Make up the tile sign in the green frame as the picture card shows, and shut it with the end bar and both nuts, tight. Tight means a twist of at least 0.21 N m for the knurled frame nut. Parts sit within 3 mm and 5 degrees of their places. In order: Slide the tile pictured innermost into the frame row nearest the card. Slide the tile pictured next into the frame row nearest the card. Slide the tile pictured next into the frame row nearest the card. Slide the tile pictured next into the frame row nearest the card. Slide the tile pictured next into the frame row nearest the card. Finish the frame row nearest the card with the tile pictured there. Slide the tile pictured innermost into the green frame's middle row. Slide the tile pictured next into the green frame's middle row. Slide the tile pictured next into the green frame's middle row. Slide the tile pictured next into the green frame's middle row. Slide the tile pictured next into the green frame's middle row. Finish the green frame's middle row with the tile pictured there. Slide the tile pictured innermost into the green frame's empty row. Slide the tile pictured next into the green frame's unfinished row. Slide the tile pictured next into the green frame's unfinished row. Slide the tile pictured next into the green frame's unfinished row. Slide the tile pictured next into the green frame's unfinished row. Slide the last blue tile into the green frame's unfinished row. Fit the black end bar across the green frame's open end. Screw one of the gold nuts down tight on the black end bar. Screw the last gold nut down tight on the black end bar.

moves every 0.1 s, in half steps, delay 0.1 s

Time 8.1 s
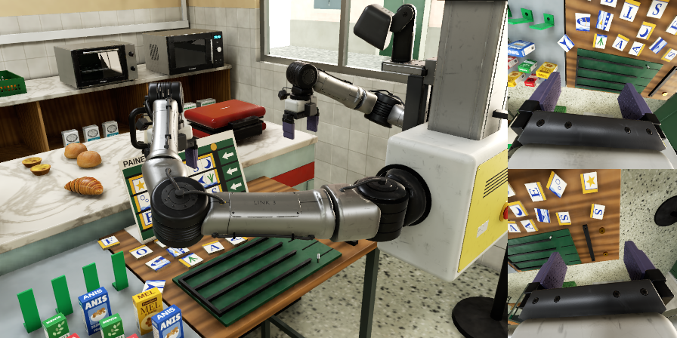C523 R532607577500600500575500566094e602595602 L447603498500600500575500566094e463592426

hold
R500496500 L500496500
R500488500e500488500 L500488500e500488500
R500476500e500474500 L500474500e500474500
R500464500e500464500 L500462500e500462500
R500454500e499456498 L498454501e500458503
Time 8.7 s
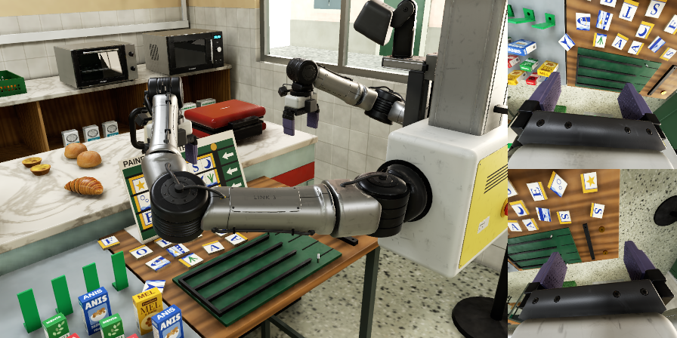C523 R532600577500600500575500566094e602590602 L447596498500600500575500566094e463587426

R500452500e497456500 L500454500e500460503
R500452500e497454500 L500454500e500458503
R500456500e500456500 L500456500e500454500
R500454500e500454500 L500454500e500454500
R500456500e500456500 L500456500e500456500
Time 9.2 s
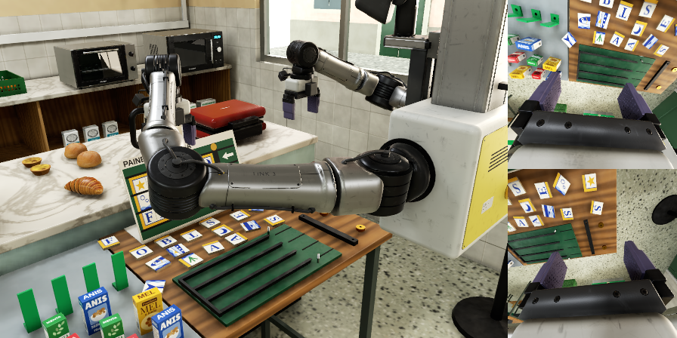C523 R532589577500600500575500566094e602578601 L447585498500600500575500566094e462575427

R500456500e500456500 L500456500e500456500
R500458500e500456500 L500458500e500456500
R500458500e500458500 L500458500e500458500
R500458500e500460500 L500460500e500460500
R500460500e500460500 L500460500e500460500
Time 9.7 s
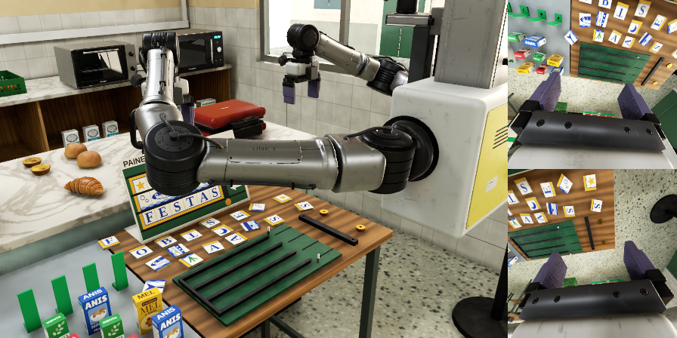C523 R532577577500600500575500566094e602567601 L447574498500600500575500566094e462564427

R500460500e500460500 L500460500e500460500
R500462500e500460500 L500462500e500460500
R500462500e500462500 L500462500e500460500
R500464500e500462500 L500464500e499462498
R500468500e501464502 L500468500e499462496
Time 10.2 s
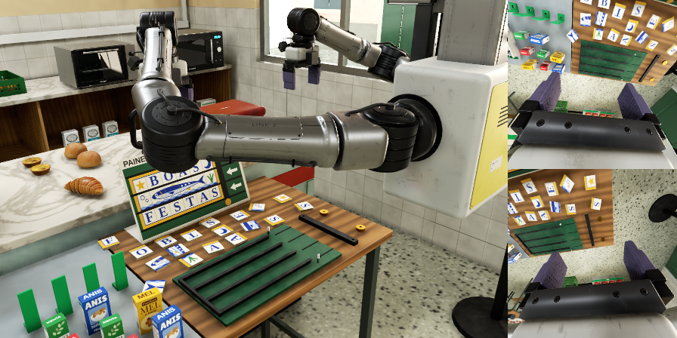C523 R532567577500600500575500566094e602556601 L447563498500600500575500566094e462553427

R500480500e501474502 L500480500e501470494
Le500488497
R500500500
hold
hold
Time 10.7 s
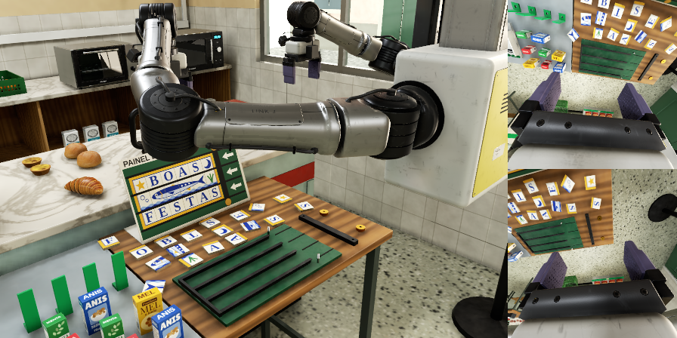C523 R532564577500600500575500566094e602553602 L447561498500600500575500566094e463550426

L500498500
R500496500
R500484500502500503500e506472501
R500464500506500505500e510446500
R500436500511500509500e520414498
R500418500515500514500e526394492
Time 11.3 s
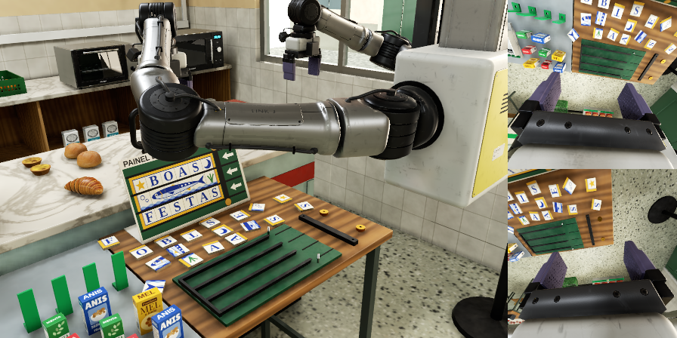C523 R532559577498600503575500566094e604543601 L447561498500600500575500566094e463550426

R503412498515500514500e531392485
R505424497514500512500e529408482
R504444495511500509500e521436485
R503466498506500505500e513462491
R502486499e507482495
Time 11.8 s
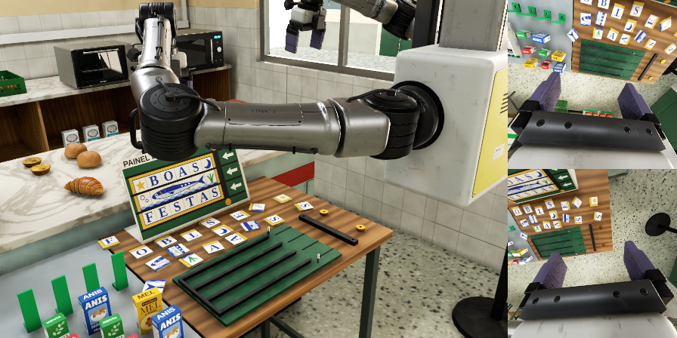C523 R533541576487598515575500566094e611522598 L447561498500600500575500566094e463550426

hold
R500500500
hold
B500501499
B500504492
B500510480
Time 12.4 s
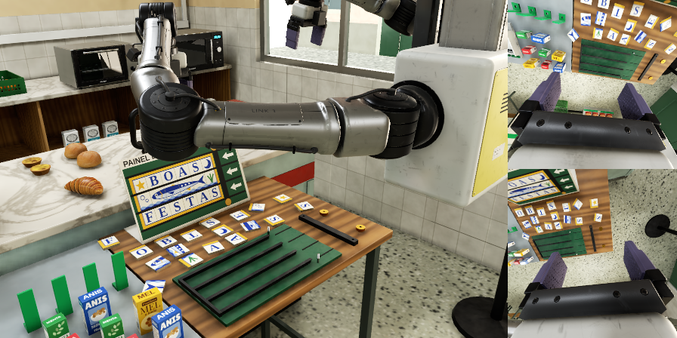C523 R533540577487598515576500565094e612521597 L447561499500600500575500566094e462550427

B500516466
B499523453
B498529442
B497533434
B495536428
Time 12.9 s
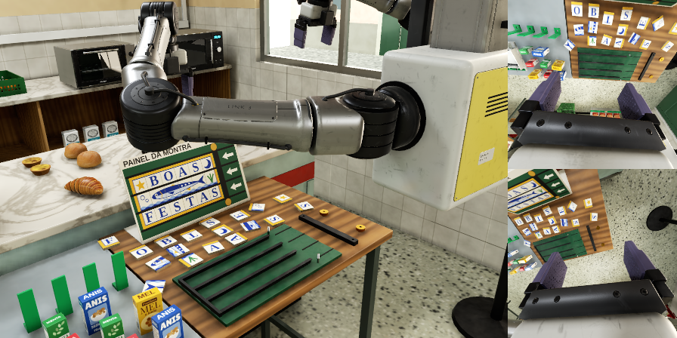C523 R542540579489598517585500553094e625521586 L445561516500600500585500553094e447550445

B493538424
B491538423
B489536425
B488532430
B487528438
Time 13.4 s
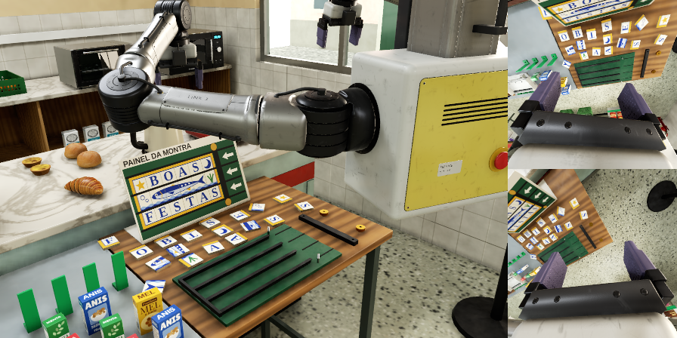C523 R563540576495598520597500525094e642521560 L451561545500600500597500525094e433550473

B488523447
B490518457
B493512470
B496507484
hold
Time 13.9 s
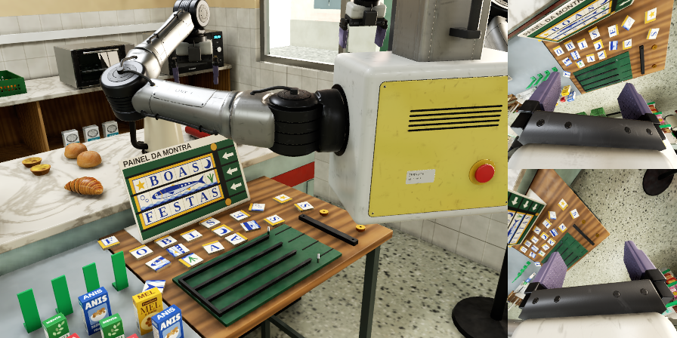C523 R573540571497598520599500512094e650521544 L458561555500600500599500512094e430550487

hold
hold
hold
hold
L512524506500506500500e501494502
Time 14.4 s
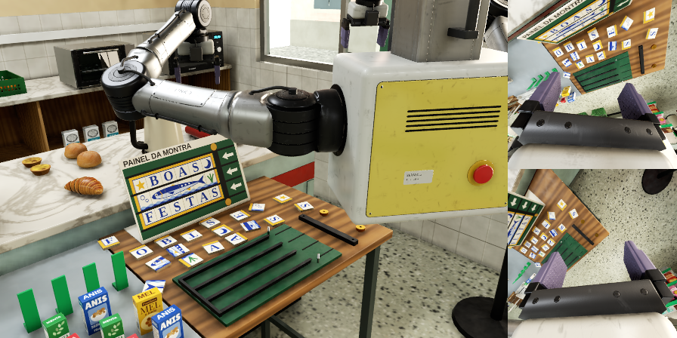C523 R573540571498598520599500511094e650521544 L458561556500600500599500512094e430550487

L526550516500512500466e501496502
L545580529500522500500e508512519
L561602538500530500500e515528531
L569614542500534500500e522536541
L572614543500534500500
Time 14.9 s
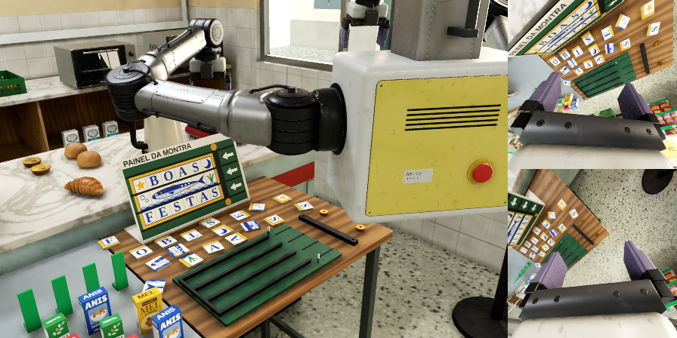C523 R573540571498598520599500511094e650521544 L469580562500600500600500493089e433554493

L571612545500534500500
L571612545502534499500
L570614544502534499500
L570614544500534500500
L571614545500534500500e558548555
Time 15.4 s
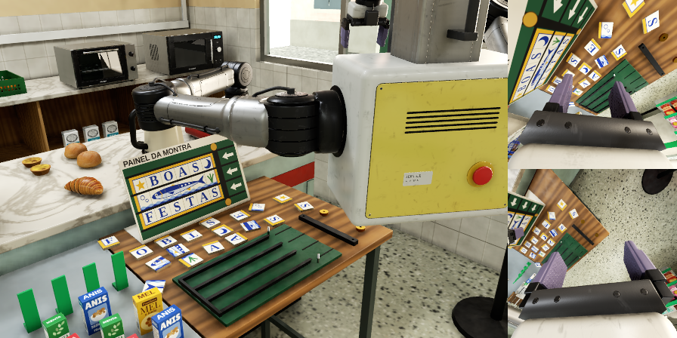C523 R573539571498598520599500511094e650521543 L487610574500600500593500463060e444567508

L571614545502534499500e561544552
L571612545502534499500
L568612545502534499500
L570612544500534500500
L567612543501534502500
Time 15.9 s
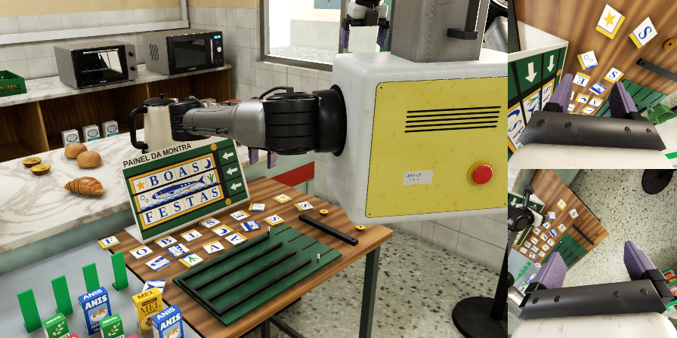C523 R573540571498598520599500511094e650521544 L506640586501600499576499436060e463581521

L559606539503530500500
L546594531503522500500
L528570519501514502500
L515542511500508500500
L505520507
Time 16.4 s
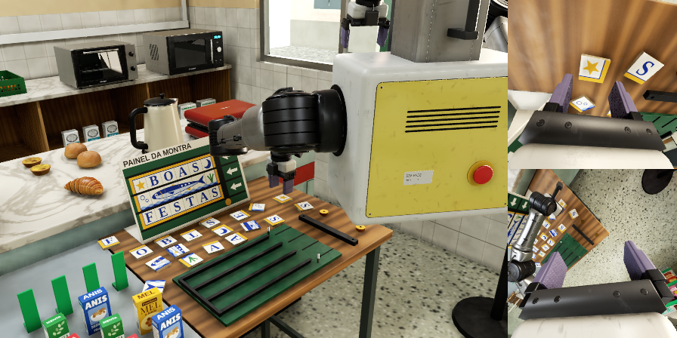C523 R574539571498598520599500511094e650521544 L519664594500600499561500421060e482592527

L500508503
hold
hold
hold
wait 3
L500516500
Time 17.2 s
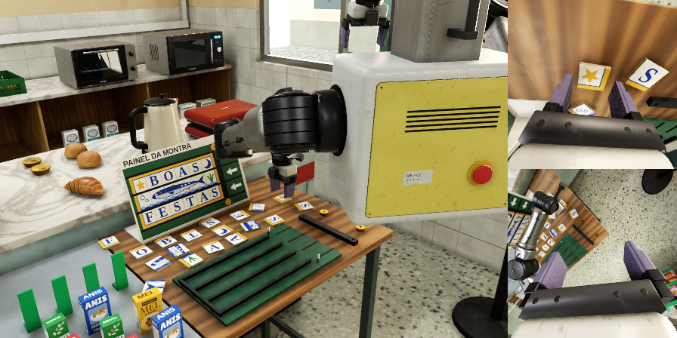C523 R573540571498598520599500511094e650521544 L519666595500600500561500420060e482593527

L500532500e514510500
L502532499e514510500
L501520502503498500480e509506499
L498510501
L500504500500500500500
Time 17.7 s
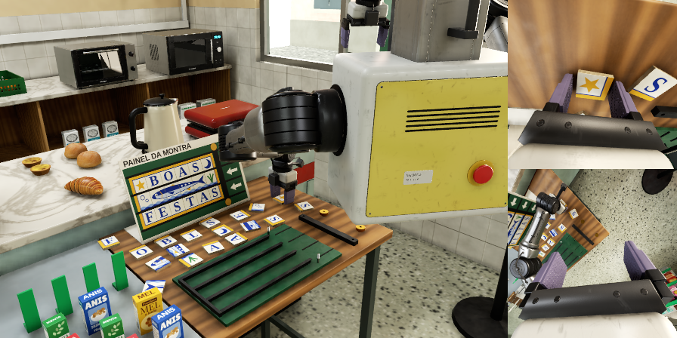C523 R573539571498598520599500511094e650521544 L519672595500600501561501421060e485595526

hold
hold
L500500500
hold
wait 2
L500474497500502500500
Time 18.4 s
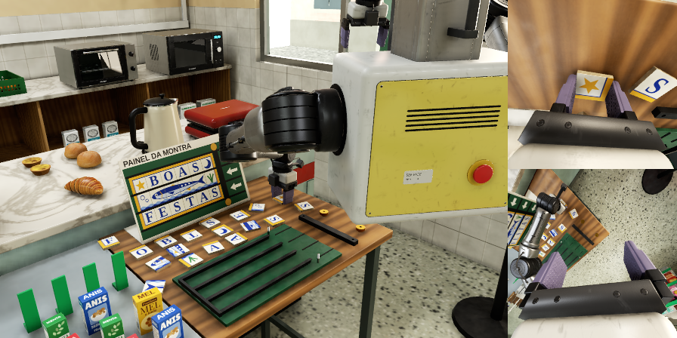C523 R573540571498598520599500511094e650521544 L519672595500600500561500421048e485595527

L500448490500506500500
L496440463500526500500
L495454427500550500500
L495476391497572500500e409478461
L497492370497586500500e413480456
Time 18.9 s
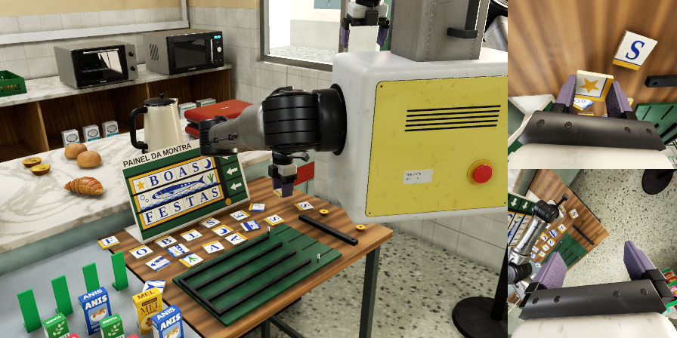C523 R573540571498598520599500511094e650521544 L519660577500600501524501403048e468589521

L497500363497592500500e421484453
L495502361497594500500e432490452
L495504361497594500500e441488454
L497506367498590501500e448488458
L497516385500578500500e464496466
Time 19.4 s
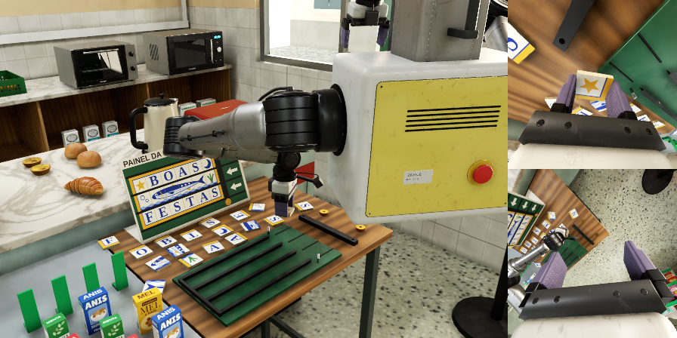C523 R573539571497598520599500511094e650521544 L518661545500600501450500413048e451585509

L498528406497562500500
L499526440497542500500
L500520468499524498500
L499512488500510500500
hold
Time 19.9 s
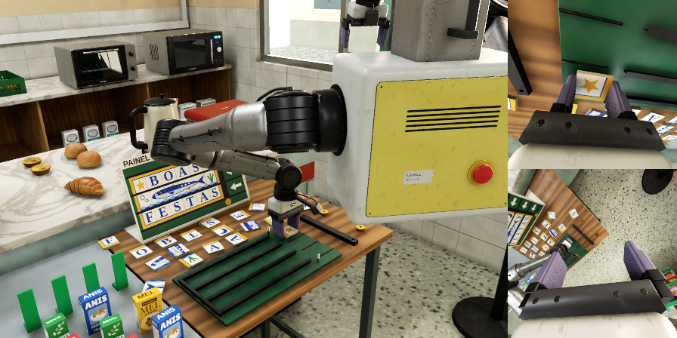C523 R573540571498598520599500511094e650521544 L518666530500600500424500435048e447587505

L500502500
hold
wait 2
L501508502500498500500
L502516503
L501516502499498498500
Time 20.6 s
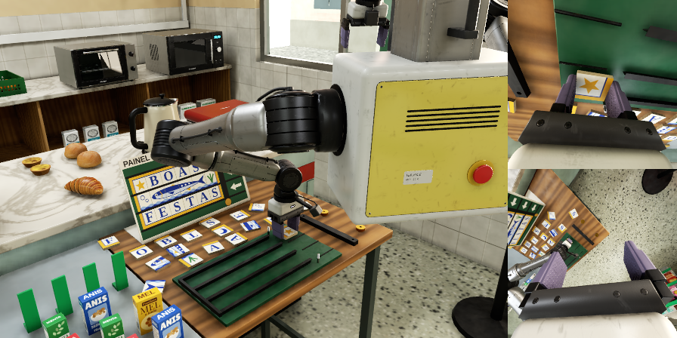C523 R573540571498598520599500511094e650521544 L518668530500600500424500435048e448588505

L499510498499498498515
L491504491500500500508
L483504483
L472504474
L468502471
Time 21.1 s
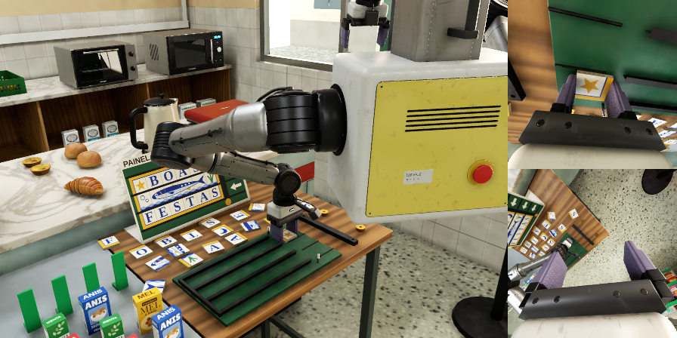C523 R574540571498598520599500511094e650521544 L515669528500600500425500434057e445588502

L474500477
L482500485
L493500493
hold
L500500500
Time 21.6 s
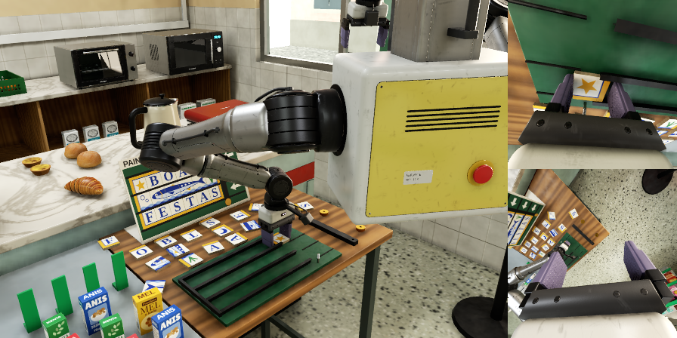C523 R573540571498598520599500511094e650521544 L511669524500600500425500434056e442587498

hold
L500496500
L497476500500498500500
L493456500500492500504
L472458502500470500500
L452474505500446500500
